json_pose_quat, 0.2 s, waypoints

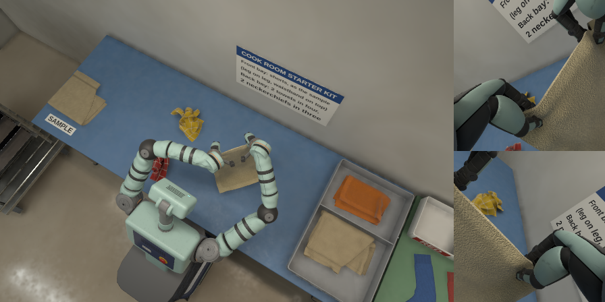R 644 -126 261, 5 2 -100, 65 76 4, 2, tips 11 26 104, 18 39 104, 2 42 107. L 529 -23 263, 4 1 -100, -81 -59 -3, 1, tips 13 -28 104, 18 -41 105, 2 -41 106. Base. Camera 128 -360 1707, 28 20 -94, 52 -85 -2
{"right": {"position": [0.644, -0.126, 0.261], "rotation": [0.019, 0.346, 0.938, 0.016], "gripper": 0.002, "thumb": [0.011, 0.026, 0.104], "index": [0.018, 0.039, 0.104], "middle": [0.002, 0.042, 0.107]}, "left": {"position": [0.529, -0.023, 0.263], "rotation": [0.011, -0.891, 0.454, -0.014], "gripper": 0.001, "thumb": [0.013, -0.028, 0.104], "index": [0.018, -0.041, 0.105], "middle": [0.002, -0.041, 0.106]}, "base": [0.000, 0.000, 0.000]}

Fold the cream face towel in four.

{"right": {"position": [0.638, -0.134, 0.289], "rotation": [0.012, 0.351, 0.936, 0.022], "gripper": 0.000, "thumb": [0.017, 0.062, 0.086], "index": [0.015, 0.017, 0.091], "middle": [0.005, 0.026, 0.097]}, "left": {"position": [0.524, -0.030, 0.291], "rotation": [0.019, -0.889, 0.458, -0.017], "gripper": 0.000, "thumb": [0.018, -0.062, 0.086], "index": [0.014, -0.017, 0.090], "middle": [0.005, -0.026, 0.097]}}
